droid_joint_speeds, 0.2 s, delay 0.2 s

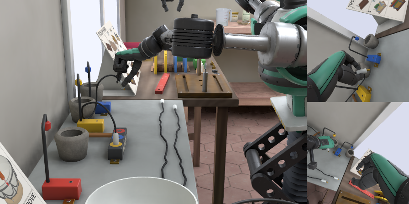R joints 141 74 -91 119 -85 94 -135, 414 -268 1217, 0 0 -100, 100 0 0, 15, tips 15 26 125, 15 69 126, 7 43 74, -10 40 66, -21 39 60. L joints 103 16 -100 95 41 -62 56, 575 -88 989, 40 14 -91, -77 59 -25, 3, tips 16 -33 125, 16 -58 125, 6 -45 65, -10 -42 57, -22 -42 52. Torso joints 247. Base. Camera 321 1241 1343, 10 -95 -30, -99 -11 -1

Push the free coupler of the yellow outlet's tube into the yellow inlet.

[0.00, 0.00, 0.00, 0.00, 0.00, 0.00, 0.00, 0.84, 0.000, 0.000, 0.000, 0.000, 0.000, 0.000, 0.000, 0.000, 0.000, 0.000, 0.000, 0.000, 0.000, 0.000, 0.000, 0.12, 0.29, -0.21, 0.24, -0.20, 0.11, -0.49, 1.00, 0.008, -0.001, 0.000, 0.000, 0.000, 0.000, 0.000, 0.000, 0.000, 0.003, 0.001, 0.006, 0.002, 0.001, 0.005, 0.000, 0.000, 0.000, 0.00]
